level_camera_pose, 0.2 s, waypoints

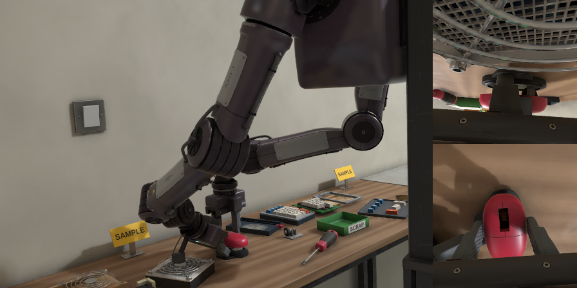R 4 414 1209, 0 100 0, 69 0 72, 57. L -7 438 1160, 50 69 52, -72 -1 70, 0. Base. Camera 459, -1 13 99, 100 7 0
R501603552500600500569500572057 L498609540550569552428499570000 B500500500

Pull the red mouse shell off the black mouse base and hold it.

R501604553500600499569500572051 L499612539550571551428500570003
